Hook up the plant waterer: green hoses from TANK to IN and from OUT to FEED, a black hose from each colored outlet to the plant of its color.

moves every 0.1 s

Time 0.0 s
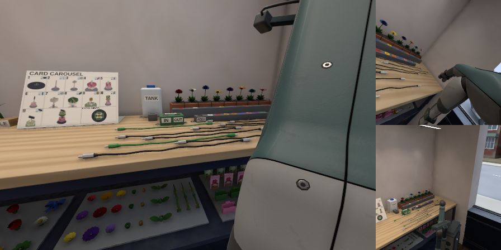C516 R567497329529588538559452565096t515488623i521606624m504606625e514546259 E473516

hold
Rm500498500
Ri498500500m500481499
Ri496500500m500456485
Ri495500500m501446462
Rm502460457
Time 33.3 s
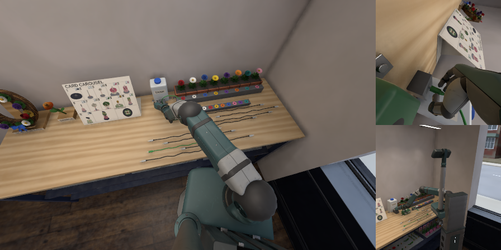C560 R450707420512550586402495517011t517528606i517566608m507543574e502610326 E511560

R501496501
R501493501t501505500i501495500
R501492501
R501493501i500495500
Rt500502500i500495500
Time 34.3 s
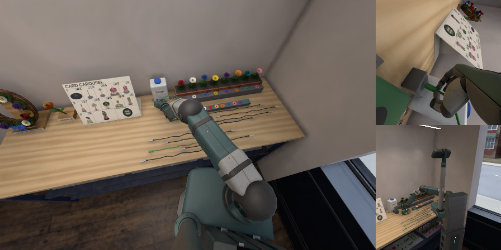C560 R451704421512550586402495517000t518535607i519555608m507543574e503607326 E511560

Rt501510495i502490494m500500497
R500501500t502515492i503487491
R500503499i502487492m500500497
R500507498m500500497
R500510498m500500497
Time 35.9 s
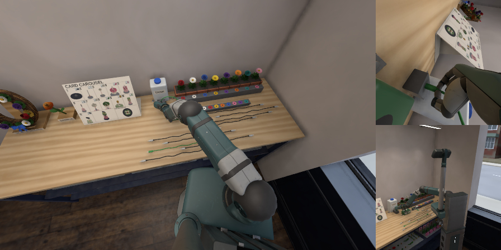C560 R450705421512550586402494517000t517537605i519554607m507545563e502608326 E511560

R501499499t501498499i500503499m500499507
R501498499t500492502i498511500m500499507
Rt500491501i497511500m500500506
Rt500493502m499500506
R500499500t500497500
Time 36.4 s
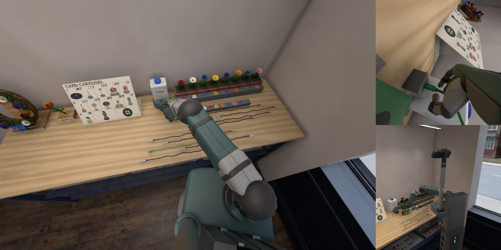C560 R450704420512550586402495517011t517528607i517566607m506543573e502607326 E511560

R500496497m500500502
R500493492500499500500
R499489486
R499485481500498500500
R500480471500497500500
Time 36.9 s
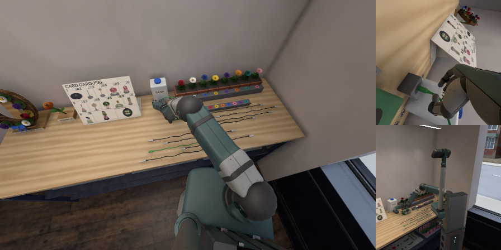C560 R450698413510550586401495514012t517528606i517566607m506544574e502599324 E511560

R502477462500497500500
R503476456500496500500
R504478455500496500500
R505481459500496500500
R505485466500497500500
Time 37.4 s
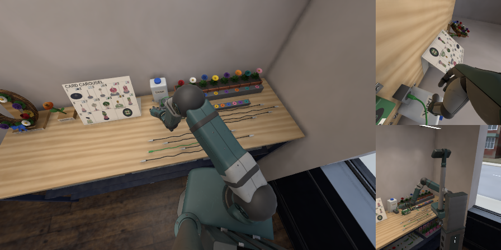C560 R451687391504550587400495508012t517528606i517566607m506544574e501579316 E511560

R503492481
R501498495
hold
hold
hold
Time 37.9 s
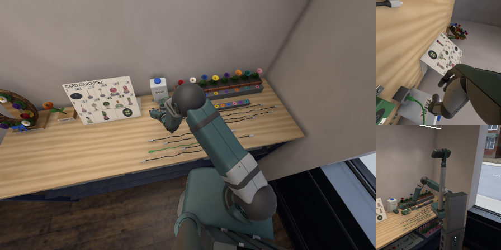C560 R452685387503550587400495506012t517528606i517566607m506544574e501576314 E511560

B496500494
R500500500 B489500484
B481500472
R501499499 B474501461
B468501450
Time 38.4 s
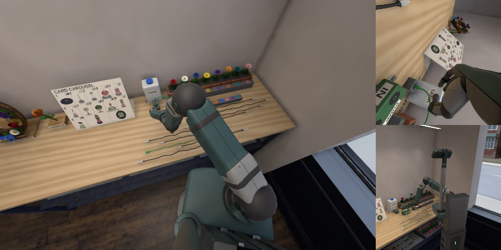C560 R452685387503550587400495507012t517528606i517566607m506544574e499576315 E511560

R501500500 B463502443
B458503436
B454503430
R501499500 B451503428
B449504425
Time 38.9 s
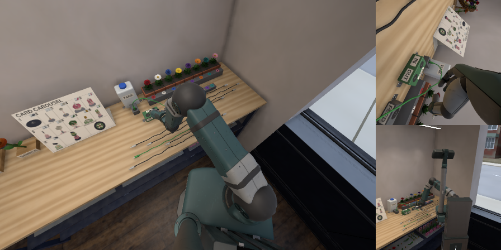C560 R452685387503550587400495507012t517528606i517566607m506544574e499576316 E511560

B449504423
B450504425
B452503430
B455503434
B459503439
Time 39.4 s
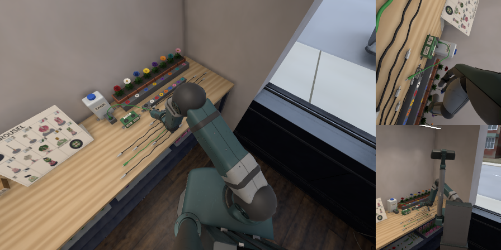C560 R452685387503550587400495507012t517528606i517566607m506544574e499576316 E511560

B464502447
R500501501 B470502457
R499501500 B477501466
B484501477
R500500500 B492501488
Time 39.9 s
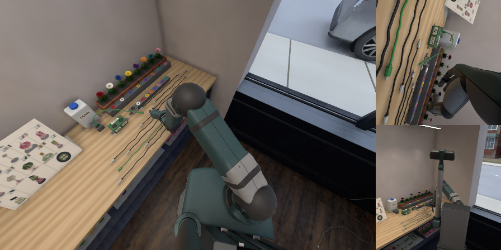C560 R452685387503550587400495507012t517528606i517566607m506544574e500576315 E511560

R499500500 B496501498
B492501510
B482500523
R499498497 B472500538
R499498496 B464499550
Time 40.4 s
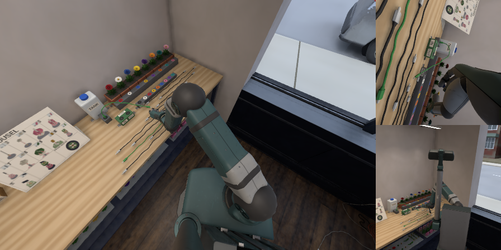C560 R451685386503550587400494506012t517528606i517566607m506544574e500576314 E511560

R500499498500500499500 B457498560
R500500499 B450497568
R499499499500500500500 B445497574
B443496578
B442495580
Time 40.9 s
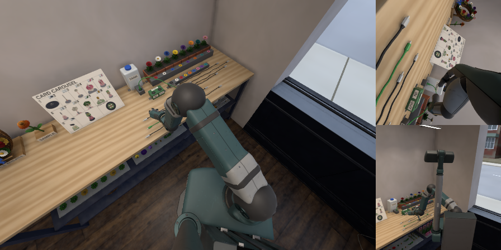C560 R451685386503550587400495506012t517528606i517566607m506544574e504576319 E511560

B442495578
R501500499 B444496573
B447496568
B453496562
B460497553
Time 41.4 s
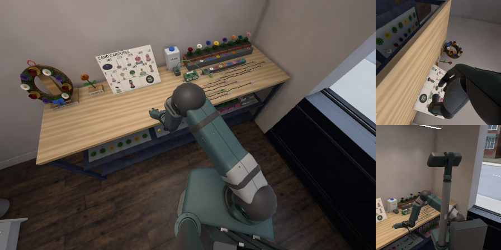C560 R451685387503550587400495506012t517528606i517566607m506544574e503576318 E511560

R501500501 B467498540
B476498528
R501500501 B485498518
B495499507
R501501502 B505499506
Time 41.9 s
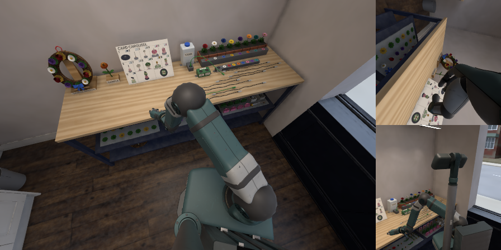C560 R452685387503550587400495506012t517528606i517566607m506544574e501576315 E511560

B515499515
B525499530
R499500500 B534500543
R499500500 B542501554
B549502562
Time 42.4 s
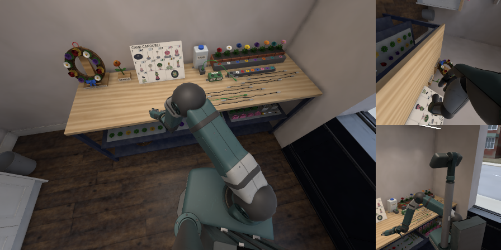C560 R451685387503550587400495506012t517528606i517566607m506544574e501576313 E511560

B555503568
R499500500 B560504574
B564505577
B566505579
B567505579
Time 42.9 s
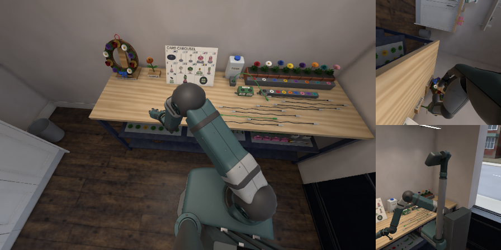C560 R451685386503550587400495506012t517528606i517566607m506544574e502576312 E511560

B567506579
B566506577
B563505571
B558505565
B551504558
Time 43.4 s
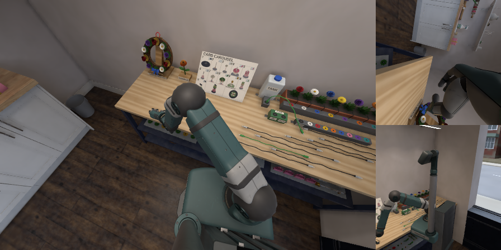C560 R451685386503550586400495506012t517528606i517566607m506544574e501576312 E511560

B545503549
R500500499 B537503540
R501500500 B529502531
B519502518
R501499499 B510501508
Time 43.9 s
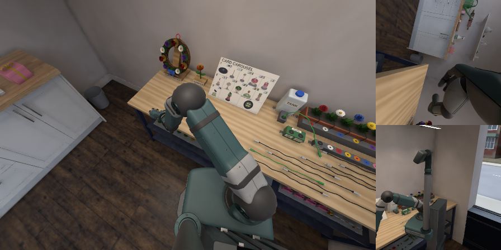C560 R451686386503550586400495506012t517528606i517566607m506544574e501576313 E511560

hold
R501499499
hold
hold
R500500501
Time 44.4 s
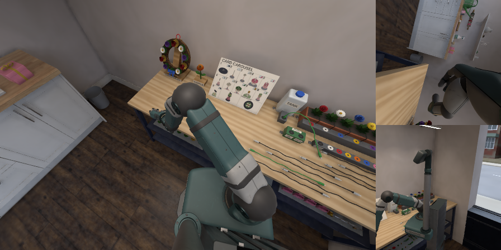C560 R452685386503550587400495506012t517528606i517566607m506544574e501576314 E511560

hold
hold
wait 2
B500500500 E497500
E479496
E449490
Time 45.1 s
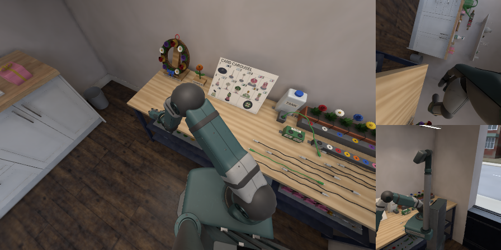C560 R448685385501550587400495504012t517528606i517566607m506544574e499576314 E510560

E415483
E391478
E383476
E394478
E422484
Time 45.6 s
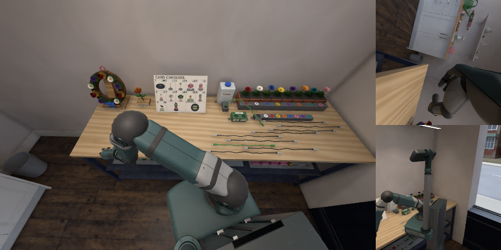C554 R378687336457550575412495453012t517528606i517566607m506544574e457578300 E479553

hold
hold
hold
hold
hold
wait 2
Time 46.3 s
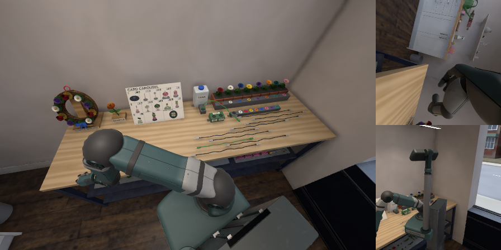C552 R363688316446550568420495440012t517528606i517566607m506544574e447578293 E470552

R510501505498502500500t500501500i500499500
R522502511496504499500t500504499i500496499m500500498
R535503517495507499500t500502499i500498499m499500500
R545504522493509499500t500499500i500500501m500500501
R551505526492511499500t500498501i500501501
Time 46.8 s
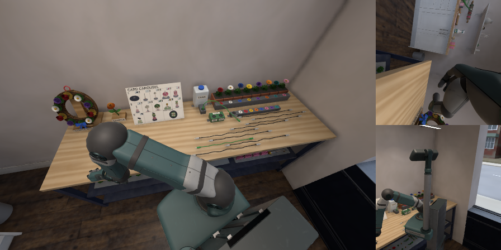C552 R378690322453556568415492448009t517530606i518564607m506543574e450574297 E470552

R553505528492512499500t500499501
R553505528492513499500
R554506529492514500500
R555506529492515500500
R554505529492515500500
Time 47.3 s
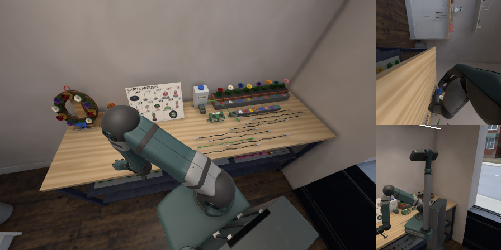C552 R408693337470568568405486473010t517529607i518565608m506543574e457571309 E470552

R555505529492516500500
R555505529492517501500
R555504529492518501500
R555502529493518501500
R556499529493519502500
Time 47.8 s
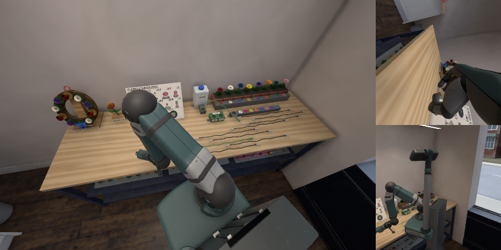C552 R435695349488577563402482503010t517529607i518565608m506543574e467569323 E470552

R556497529493521502500
R555495529493521503500
R556494529493522503500
R556493528493522503500
R556493528494522503500
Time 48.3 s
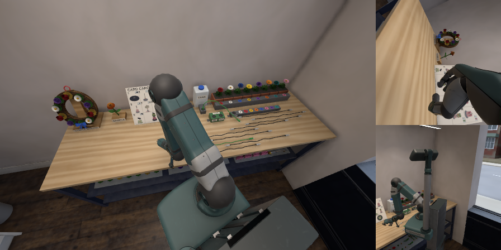C552 R468693365508586551414480547010t517529607i518565608m506543574e485564335 E470552

R557493529494523504500
R557492529494523504500
R557492528495523505500
R557492528496523505500
R557493528495522505500
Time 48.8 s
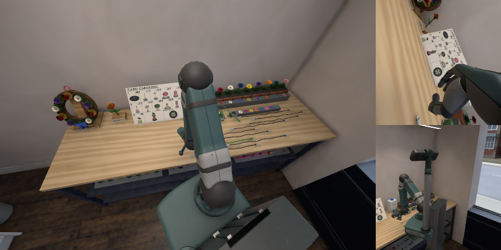C552 R495690377518591537440480578010t517529607i518565608m506543574e507557338 E470552

R557493528495522505500
R557492527496521506500
R558492527497521506500
R558492528497520506500
R558492528497519506500
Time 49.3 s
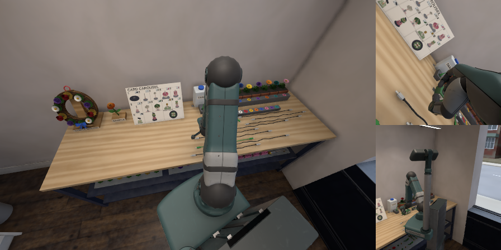C552 R527686392518596520482483597010t517529607i518565608m506543574e526553336 E470552

R557492527498519506500
R557492526498518506500
R557492526498517506500
R557492526499517506500
R557492526499516506500
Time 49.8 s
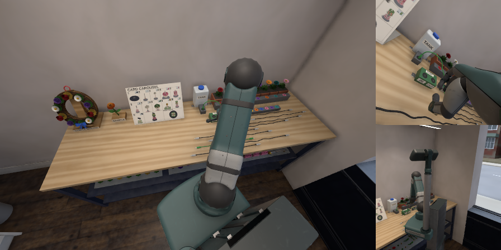C552 R557682406511599511518488598010t517529607i518565608m506543574e539554335 E470552

R557492526499515506500
R556492526499515506500
R556493525500514506500
R556498525500514506500
R554506524500513506500
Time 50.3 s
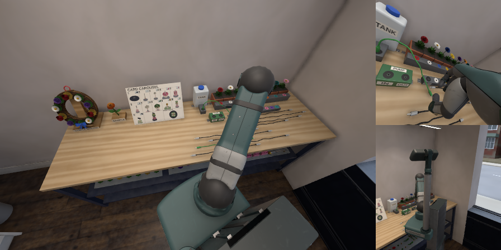C552 R587679421501600507546494589010t517529607i518565608m506543574e551562338 E470552

R549520522500511505500
R543533520500510504500
R534545516501508503500
R526551512501506502500
R521551510501505502500
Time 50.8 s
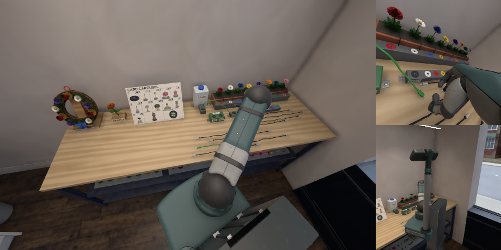C552 R607698431493600506561499579010t517529607i518565608m506543574e563586347 E470552

R519547508501504501500
R514537506501503501500
R509525505
R504513502
R501504500500500500500
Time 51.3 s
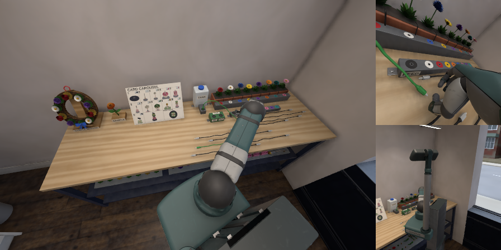C552 R614715434492599507565500576010t517529607i518565608m506543574e567605350 E470552

hold
hold
R492505505499495498500
R485510510497490496500
R484514510497490496500
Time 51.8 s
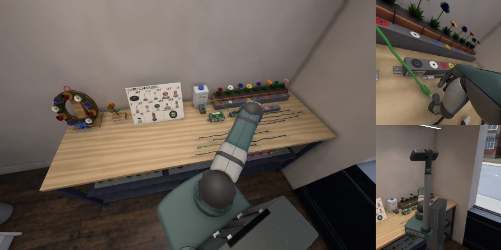C552 R611718436494600504559500581010t517529607i518565608m506543574e566608351 E470552

R487515508498492497500
R492513505
R495510503500498499500
R497505502
hold
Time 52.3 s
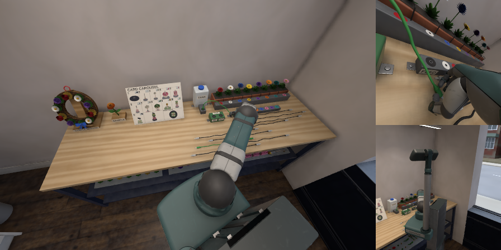C552 R607724438497600502553500585010t517529607i518565608m506543574e564614352 E470552

hold
hold
Rt500505500i500495500
R500500501501501501500
Ri500495500
R499501500t500502500i500495500
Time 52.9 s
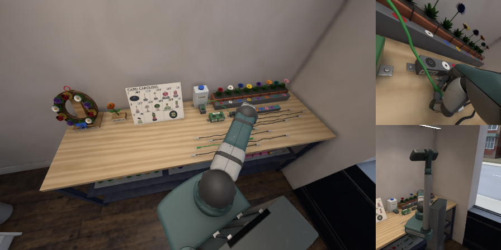C552 R607724439497600503554500584003t517533607i518560608m506543574e564614353 E470552

R500501499500500500500t501500500i501495500
Rt500499499i500498499m500500499
R500500500t500501498i500498498m500500497
Ri500499498
Rt501504499i501497499m500500497
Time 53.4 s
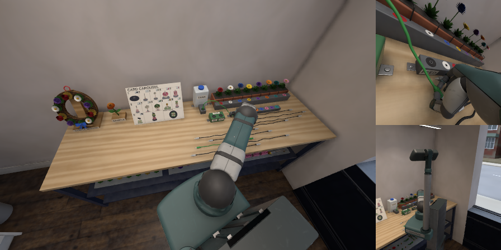C552 R607724438497600503554500584003t518533606i518558608m507544572e564614353 E470552

R500501500500499499500m500500497
R499501501500494495500t500503499m500500497
R498501502499489491500m500500497
R498500503499487489500m500500497
R498500503500486488500
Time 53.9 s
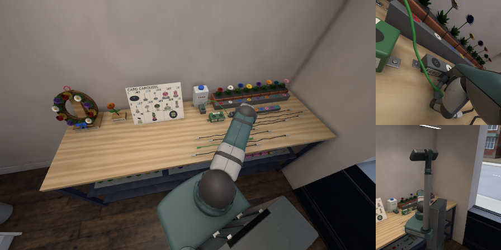C552 R607724439510599502538494592002t518534606i519558608m507544567e563614353 E470552

R497500504500486488500
R497501504499487488500
R496502504499487488500
R496503505498486487500
R496504505497486486500
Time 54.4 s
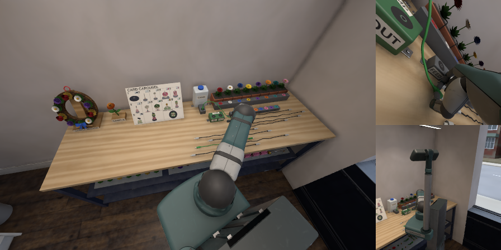C552 R607723442532594508513487598002t518533607i518557609m507544566e562613355 E470552

R494505506497486486500
R494507507496486486500
R495509507495486486500
R496511508494486485500
R497512508494486485500
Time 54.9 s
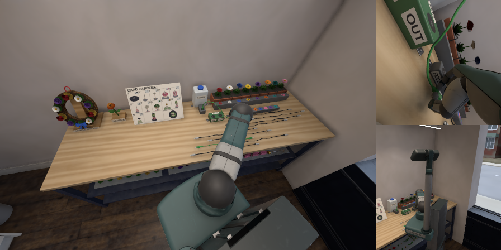C551 R604721445553583518488486598003t520531609i519553608m507544566e559613358 E470552

R498514508493487484500
R499505505499500500500 B500500500
R501506504499503504500
hold
hold
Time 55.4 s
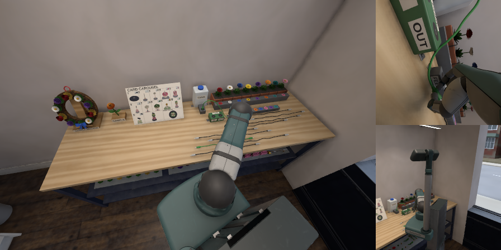C551 R602720445555581522485483597003t521530609i519553608m507544566e558611357 E470552

hold
hold
hold
R508506503
R508506502
R508506501
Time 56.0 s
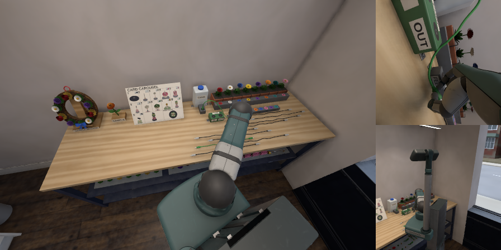C552 R602720444555580522485484598003t520531608i519553608m507544566e558610357 E470552

R508505501
R508505500
R508504500
R508504499498501500500
R508503499
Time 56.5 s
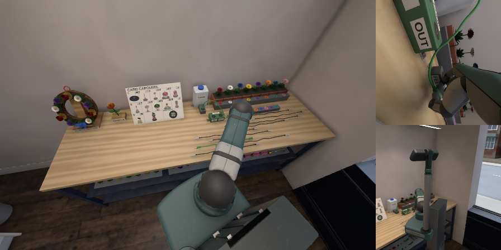C552 R603720443556580521485485598002t519532608i519556608m507544566e559610356 E470552

R508503499
hold
hold
hold
R506505496497498496500
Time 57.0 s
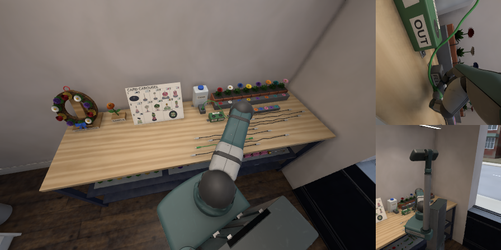C552 R604720442557580521484486598002t518533607i519557608m507544566e559609355 E470552

R505506493496495493500t500503498i500497498m500501499
R505508491495495492500
R505507490496494491500
R504507490496494491500t500502499
R503509491496494491500m500500501
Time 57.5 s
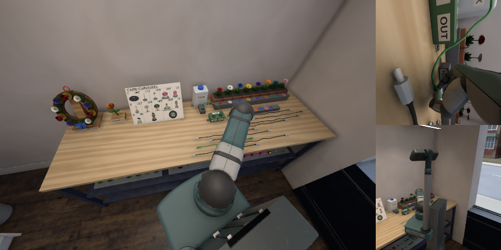C552 R606723437567571521472497596003t519533607i518557608m507545565e560611355 E470552

R502508493497495493500
R501506495498497495500t500502499
R501505497
hold
Rm500500499
hold
Rt501503499i501493497
Rt501507497i502489494m500500501
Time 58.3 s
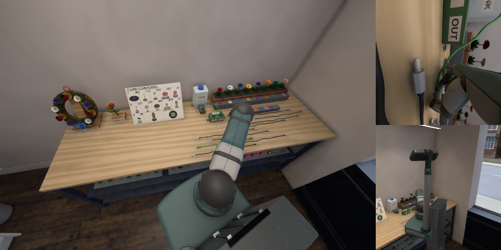C552 R607724436570567523468501595003t518533606i518558608m507544565e560612355 E470552

R500502499t502513494i503485491m499500500
R500496499i503484490m500500499
R499488500501501501500t502514493m500500498
R496474501503502504500
R491464502505505508500m500501498
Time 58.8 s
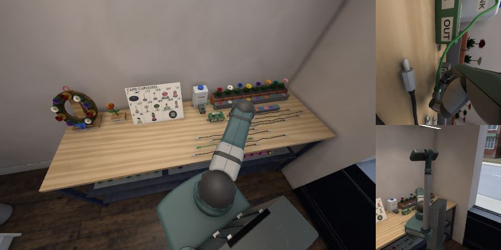C552 R606721436570568523469500595003t519533607i520557608m506544564e560606354 E470552

R486462502508508513500
R482466502510511518500
R480475503511513521500
R479484503511513521500
R479490503511512521500
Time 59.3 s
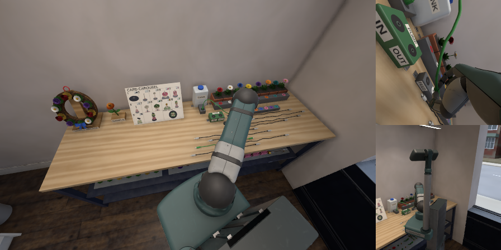C552 R595704437548584525494475597003t519533607i520557608m506545563e556590353 E470552

R479492503511512521500
R479494502511512522500
R478495502511512522500
R478496503511512522500
R478497503511511522500
